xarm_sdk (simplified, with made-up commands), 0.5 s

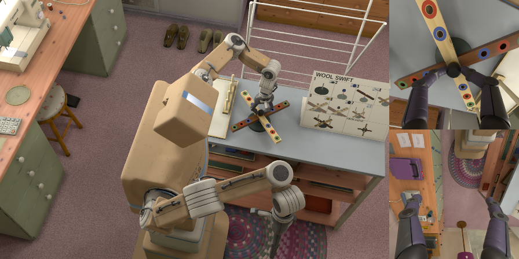R 390 -242 555, 3 0 -100, 0 100 0, 126, tips 0 -74 146, 0 74 147. L 296 518 96, 0 0 -100, -93 -36 0, 23, tips 0 19 146, 0 -21 146. Base. Camera 246 -703 1793, -12 52 -84, 97 23 0
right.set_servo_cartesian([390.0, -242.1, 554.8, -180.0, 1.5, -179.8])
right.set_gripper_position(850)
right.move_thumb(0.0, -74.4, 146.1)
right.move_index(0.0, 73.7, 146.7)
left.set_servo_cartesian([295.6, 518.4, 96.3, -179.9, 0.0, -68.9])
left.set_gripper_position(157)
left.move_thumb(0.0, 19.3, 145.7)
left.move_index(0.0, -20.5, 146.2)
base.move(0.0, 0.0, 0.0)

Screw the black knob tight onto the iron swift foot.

right.set_servo_cartesian([390.2, -242.3, 554.7, -180.1, 1.5, -179.8])
right.move_index(0.0, 73.6, 146.8)
left.set_servo_cartesian([295.8, 518.9, 96.5, -180.0, -0.1, -137.4])
left.set_gripper_position(58)
left.move_thumb(0.0, 7.5, 141.9)
left.move_index(0.0, -3.9, 140.5)
